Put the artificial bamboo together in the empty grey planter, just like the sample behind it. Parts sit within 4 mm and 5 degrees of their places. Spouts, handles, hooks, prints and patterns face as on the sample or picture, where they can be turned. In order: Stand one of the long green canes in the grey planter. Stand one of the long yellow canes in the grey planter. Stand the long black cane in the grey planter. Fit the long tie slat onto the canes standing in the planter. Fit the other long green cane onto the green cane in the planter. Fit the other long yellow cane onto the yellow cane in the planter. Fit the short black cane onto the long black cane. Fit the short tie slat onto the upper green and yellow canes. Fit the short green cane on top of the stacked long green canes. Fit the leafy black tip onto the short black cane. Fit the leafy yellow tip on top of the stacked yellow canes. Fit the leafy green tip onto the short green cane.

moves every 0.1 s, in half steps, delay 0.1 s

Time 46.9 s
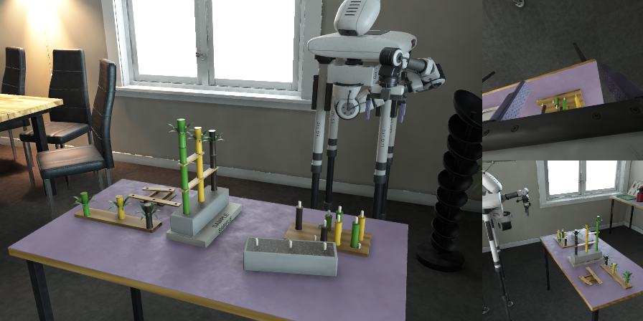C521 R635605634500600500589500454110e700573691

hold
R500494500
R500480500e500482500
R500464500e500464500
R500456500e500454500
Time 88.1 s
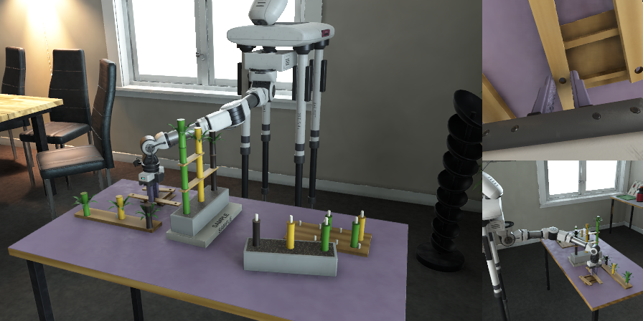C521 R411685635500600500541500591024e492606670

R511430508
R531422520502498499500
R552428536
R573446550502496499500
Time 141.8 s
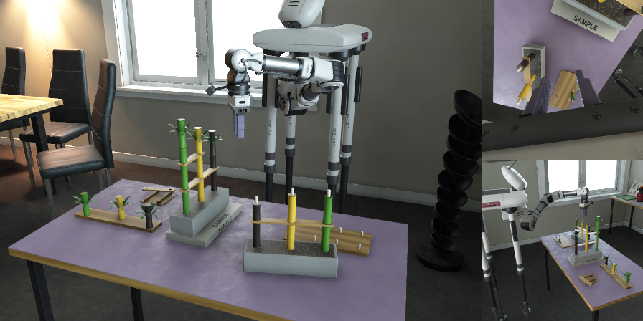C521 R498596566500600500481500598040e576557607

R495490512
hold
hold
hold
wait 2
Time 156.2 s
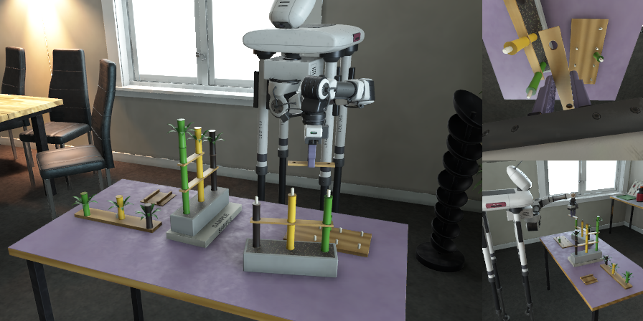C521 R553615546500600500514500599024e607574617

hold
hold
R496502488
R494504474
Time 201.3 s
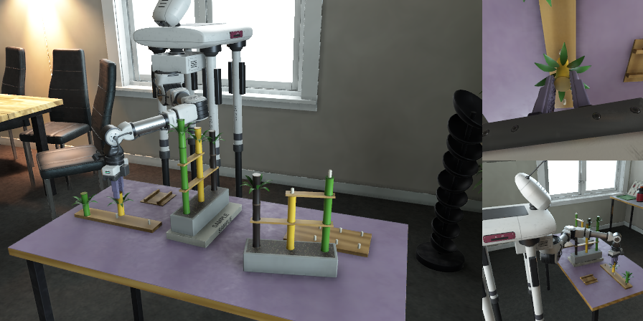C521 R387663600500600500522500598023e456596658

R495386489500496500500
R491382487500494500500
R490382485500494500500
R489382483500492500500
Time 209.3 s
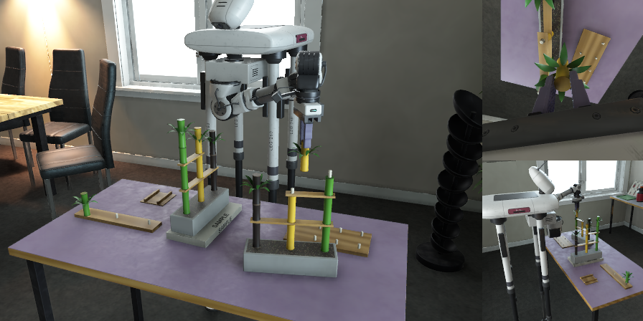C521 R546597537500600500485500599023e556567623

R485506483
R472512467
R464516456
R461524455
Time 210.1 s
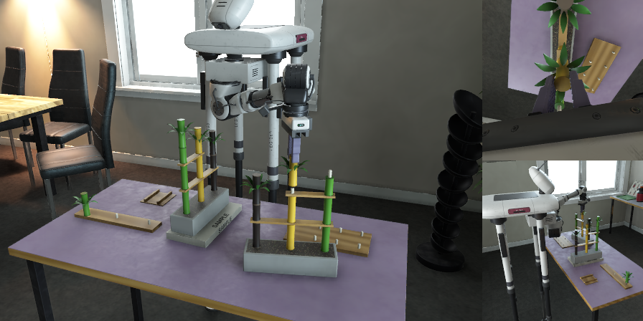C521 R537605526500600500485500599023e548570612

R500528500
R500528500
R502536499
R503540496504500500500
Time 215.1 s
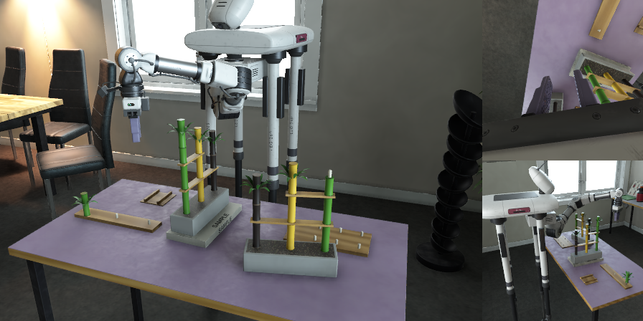C521 R423594547500600500485500599035e498559591

hold
B498498500
B493493500
B485485500
B477477500
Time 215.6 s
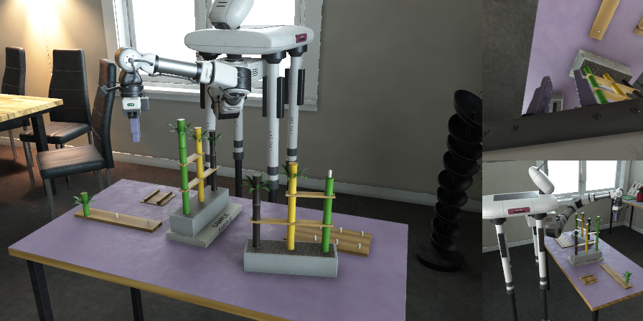C521 R422594548500600500485500599035e497559592

B471471500
B466466500
B462462500
B459459500
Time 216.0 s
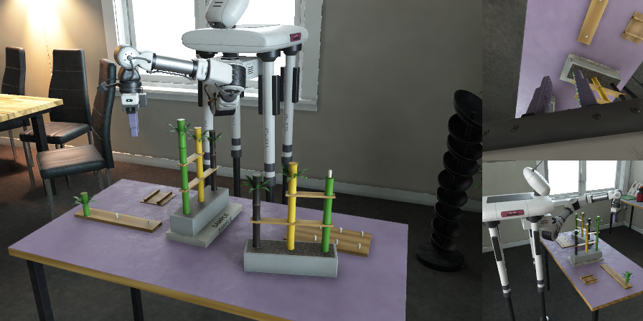C521 R417594563500600500485500599035e493559607

B459459499
B460460499
B463463500
B468468500
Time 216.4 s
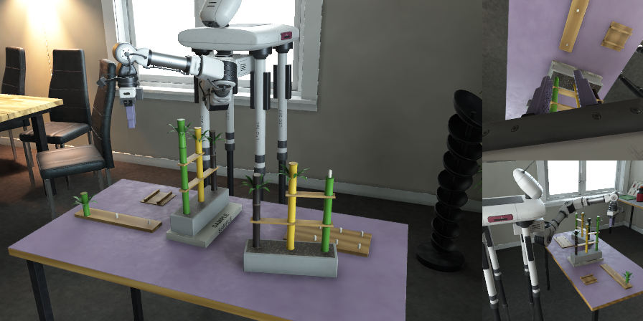C521 R409594586500600500486500599035e485559630

B474474500
B481481500
B488488500
hold
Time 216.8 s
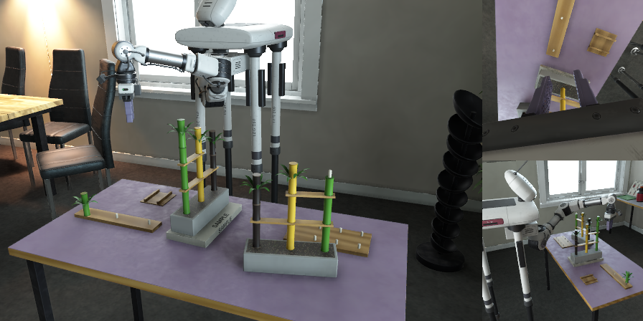C521 R404594602500600500485500599035e480559646

hold
hold
hold
hold
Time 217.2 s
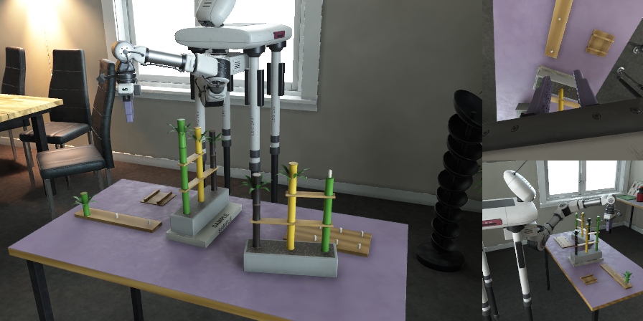C521 R404594603500600500485500599035e479559647

hold
hold
R491510500
R481520503
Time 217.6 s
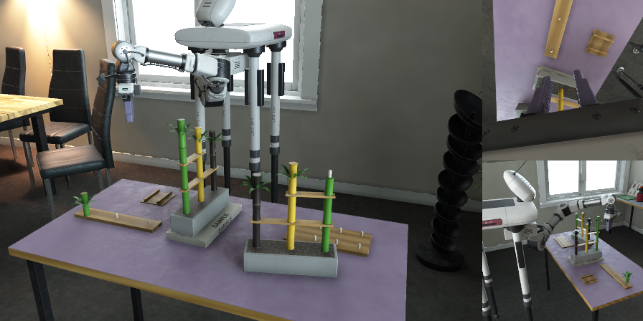C521 R404594603500600500486500599035e479559647

R464538505
R451556505
R436572506
R428580508
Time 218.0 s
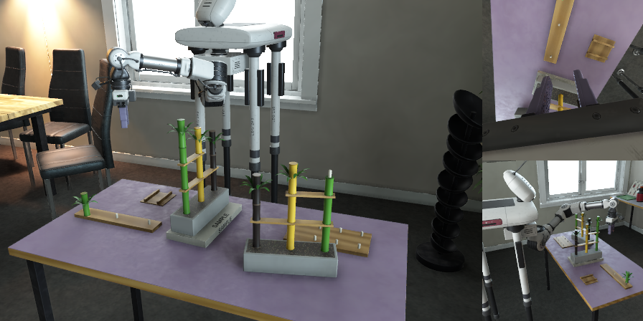C521 R397601604500600500486500599035e475562645

R423584508
R423584508
R423584508
R424584509
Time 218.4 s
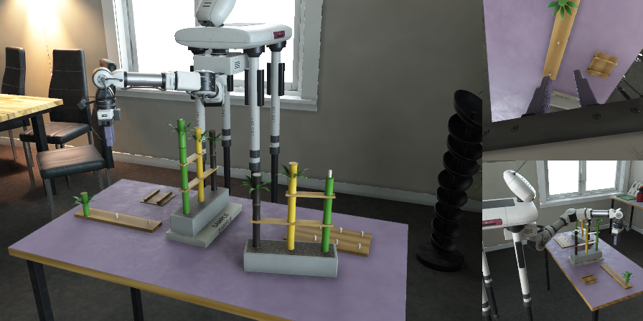C521 R382618606501600500485500599035e464570642

R426584509
R426584509
R428586508
R430588509
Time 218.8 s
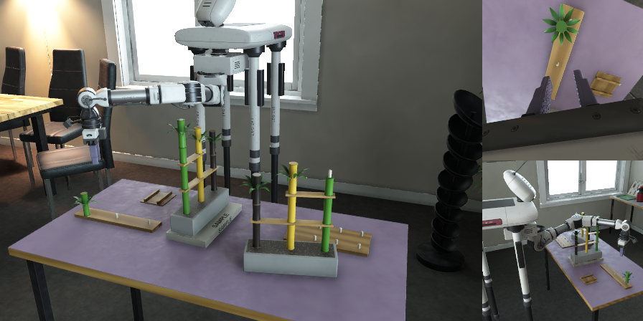C521 R366636607500600500485500599035e450579641

R440582506
R451574505
R470554502
R485536501
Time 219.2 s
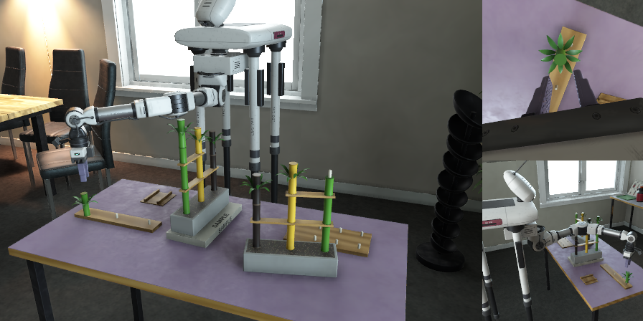C521 R354653609500600500486500599035e437589643

R496516500
hold
hold
hold
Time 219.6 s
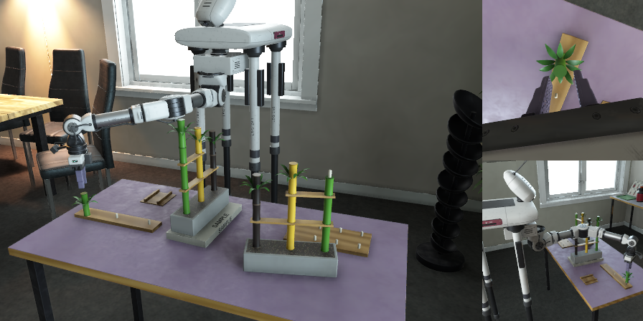C521 R352658609500600500486500599035e435592644

R501510497
R500524496
R500542496
R500550496
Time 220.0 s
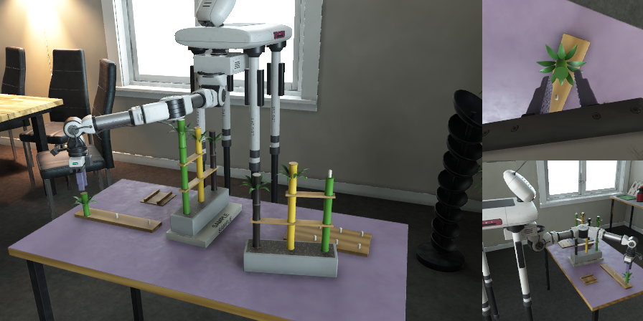C521 R352661609500600500486500599035e435593644

R501544497
R501528497
hold
R500504500
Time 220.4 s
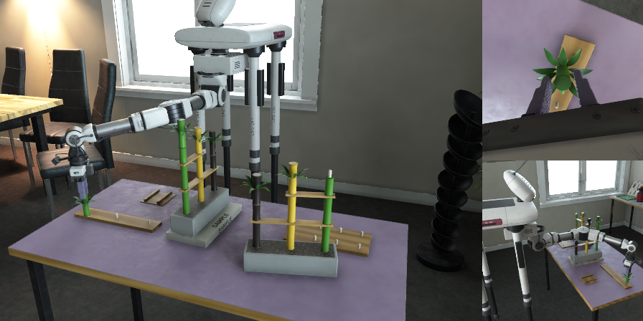C521 R352669608500600500486500599035e434597644

hold
R500500500500500500465
hold
hold
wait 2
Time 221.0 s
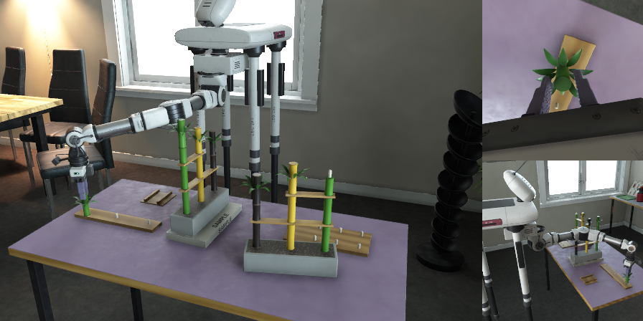C521 R352669608500600500486500599031e434598644

hold
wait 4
R500488500
R502472499
R505446497
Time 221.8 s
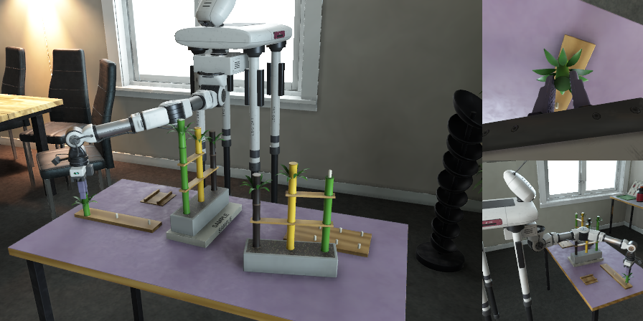C521 R352668608500600500486500599023e434597644

R512426496
R522408491500498500500
R537402484500494500500
R549402477500492500500
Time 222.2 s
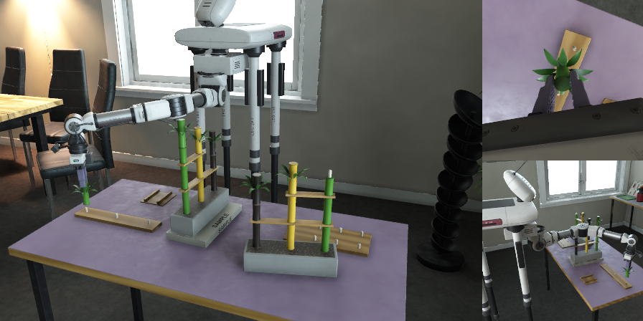C521 R354654607500600500485500599023e437590643

R555404476502492499500
R559408475502492499500
R562410473500492500500
R563410470500492500500
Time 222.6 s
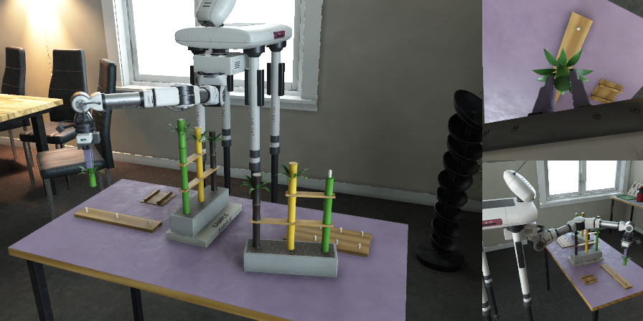C521 R365634602500600500479500598023e446579642

R563410470500492500500
R564412472500490500500
R564412472502490499500
R564412472502492499500
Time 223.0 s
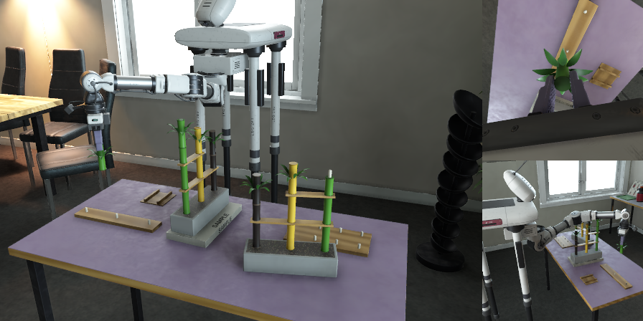C521 R378615596499600500473500596023e455570643

R562414473500492500500
R557420475499492498500
R549430477499492498500
R535450485500492500500
